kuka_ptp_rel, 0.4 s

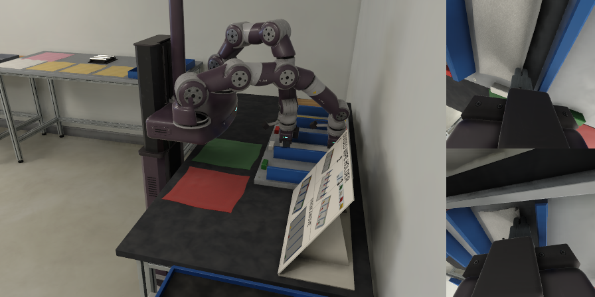R joints -27 73 7 50 20 45 13, 545 121 880, -1 27 -96, 1 -96 -27, 2. L joints -24 33 36 102 -45 21 69, 361 119 880, 1 28 -96, 2 -96 -28, 2. Torso joints 776. Base. Camera 493 -1307 1567, -25 86 -44, 96 28 0

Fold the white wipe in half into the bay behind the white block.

R: PTP_REL {A1 -0.23, A2 -0.29, A3 -0.15, A4 0.06, A5 -0.15, A6 0.34, A7 0.43}
R: GRIP(14.9)
L: PTP_REL {A1 0.55, A2 -0.69, A3 -0.33, A4 0.73, A5 0.21, A6 0.15, A7 -0.81}
L: GRIP(14.3)
